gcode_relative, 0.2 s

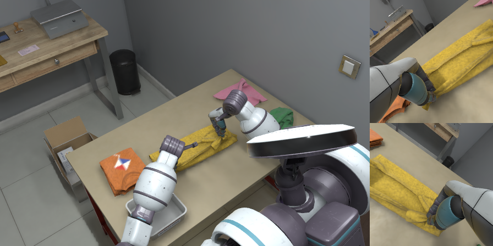R 669 -269 110, -18 -1 -98, 98 -10 -18, 0, tips 18 48 153, 27 60 154, 6 61 155. L 693 8 59, -12 1 -99, -97 19 12, 0, tips 20 -47 154, 27 -64 155, 7 -63 156. Base. Camera -140 536 1307, 57 -42 -70, -63 -77 -5

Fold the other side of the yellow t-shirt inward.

T1 G91 G1 X0.0 Y0.0 Z0.0 A0.0 B0.0 C0.0 S0.3
T2 G91 G1 X8.8 Y1.5 Z0.4 A0.2 B1.2 C0.1 S0.0
